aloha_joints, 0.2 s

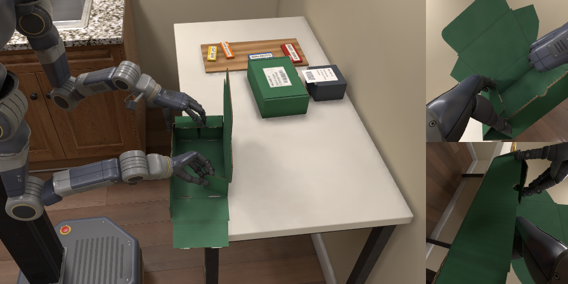R joints 8 -2 -9 104 24 -45 -89, 527 -161 42, 71 -30 -63, 42 91 4, 0, tips 10 41 123, 21 53 126, 4 53 124, -13 54 122, -27 50 109. L joints 8 9 -38 110 -9 -64 19, 487 25 90, 29 -11 -95, -92 22 -31, 95, tips 15 8 124, 21 -102 125, 4 -102 125, -13 -102 122, -28 -101 103. Torso joints 655. Base. Camera 456 -930 973, 9 70 -71, 99 -12 0
[0.142, 0.150, -0.660, 1.928, -0.157, -1.113, 0.327, 0.99, 0.015, 0.008, 0.124, 0.021, -0.102, 0.125, 0.004, -0.102, 0.125, -0.013, -0.102, 0.122, -0.028, -0.101, 0.103, 0.144, -0.028, -0.156, 1.815, 0.421, -0.792, -1.558, 0.00, 0.010, 0.041, 0.123, 0.021, 0.053, 0.126, 0.004, 0.053, 0.124, -0.013, 0.054, 0.122, -0.027, 0.050, 0.109, 0.655, 0.000, 0.000, 0.000]

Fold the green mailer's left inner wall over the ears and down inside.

[0.185, 0.129, -0.624, 1.929, -0.040, -1.068, 0.296, 0.97, 0.015, 0.006, 0.125, 0.021, -0.102, 0.125, 0.004, -0.102, 0.125, -0.013, -0.102, 0.122, -0.028, -0.101, 0.104, 0.145, -0.023, -0.156, 1.805, 0.422, -0.800, -1.556, 0.00, 0.017, 0.070, 0.109, 0.019, 0.031, 0.115, 0.005, 0.045, 0.120, -0.013, 0.053, 0.122, -0.027, 0.050, 0.109, 0.655, 0.000, 0.000, 0.000]
